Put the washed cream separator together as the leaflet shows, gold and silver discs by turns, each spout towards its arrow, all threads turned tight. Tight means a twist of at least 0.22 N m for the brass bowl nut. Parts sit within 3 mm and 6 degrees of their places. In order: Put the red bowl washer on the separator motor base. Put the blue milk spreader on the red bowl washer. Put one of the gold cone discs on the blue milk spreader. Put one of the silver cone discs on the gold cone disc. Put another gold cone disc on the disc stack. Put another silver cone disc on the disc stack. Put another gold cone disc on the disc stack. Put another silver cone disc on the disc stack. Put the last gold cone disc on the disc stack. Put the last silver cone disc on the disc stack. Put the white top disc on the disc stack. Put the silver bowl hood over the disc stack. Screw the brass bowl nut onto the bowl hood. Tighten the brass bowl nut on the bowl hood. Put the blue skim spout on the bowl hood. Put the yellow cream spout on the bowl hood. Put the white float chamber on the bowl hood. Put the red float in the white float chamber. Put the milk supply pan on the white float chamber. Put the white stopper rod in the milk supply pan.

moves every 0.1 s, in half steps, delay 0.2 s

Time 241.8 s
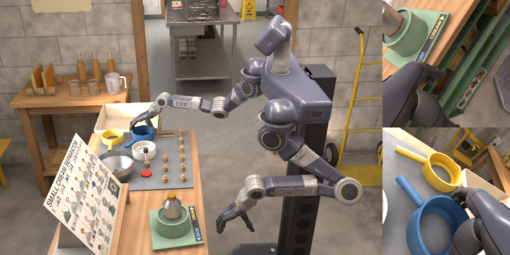C530 R428761701495600501403495525096t515480618i521618616m504615620r488614618l471611598e533715678 L536763516523597494589477462096t515512623i521394624m504394625r487393621l472396602e624707501

hold
Rt500507502m500495502
Rt500509502i500495502m500494502r500498502l500499501
Rl500498501
Rm500494502r500498501
hold
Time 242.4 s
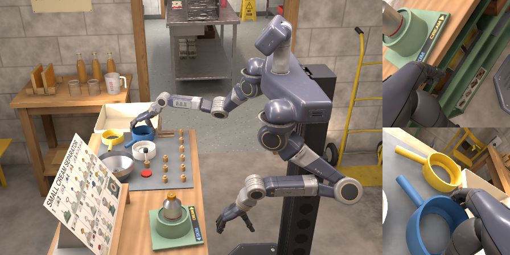C530 R428761701495600501403495525096t515485620i521614618m504614621r488611620l471608599e533715678 L536763516523597494589477462096t515512623i521394624m504394625r487393621l472396602e624707501

hold
Ri500495502r500497501
R502496499
R501480497
R502456493
R508430474500496500500
R517416450500492500500e508494512
R523418423500490500500e511498507
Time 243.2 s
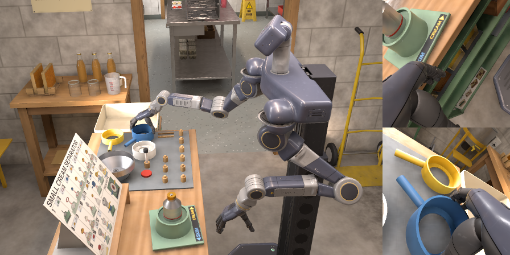C530 R429755700495600501403495525096t516486621i521614618m504614621r488610620l471606600e533715680 L536763517523597494589476462096t515512623i521394624m504394625r487393621l472396602e624707501

R527426404500488500500e508504499
R530438393499484498500e504508494
R531446391499484498500e499508492
R532454386499484498500t497507502i500494503r500497501e494508489
R533458384499482498500e490506489
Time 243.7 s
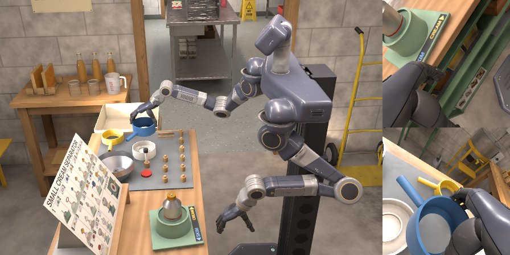C530 R434737680495600501401494515096t516486621i521614618m504614621r488610620l471606600e535716680 L536763516523597494589477462096t515512623i521394624m504394625r487393621l472396602e624707501

R535460383500482500500e485502488
R535464383498484501500e480500485
R534468381497484499500t500509502i500496501m501495501
R534470381499482498500
R535470383500482500500
